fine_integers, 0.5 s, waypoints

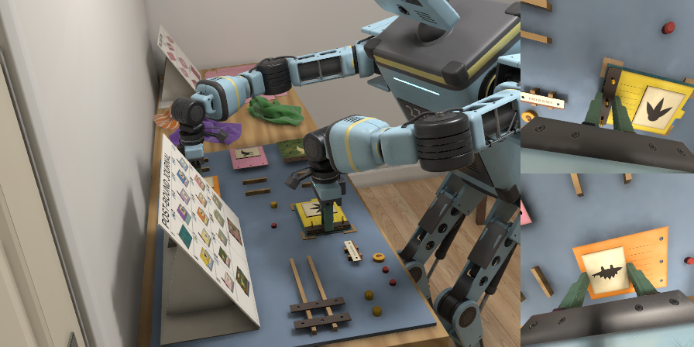R 669 -315 46, 0 1 -100, 30 95 1, 67. L 478 63 34, 0 1 -100, -30 -95 -1, 19. Base. Camera 1072 1084 763, -35 -83 -44, -90 43 -9
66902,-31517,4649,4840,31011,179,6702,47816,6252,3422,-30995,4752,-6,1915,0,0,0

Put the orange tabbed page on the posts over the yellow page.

62793,-27268,6761,4983,30967,152,5799,47809,6251,4016,-30992,4755,-75,3215,-11,13,-1
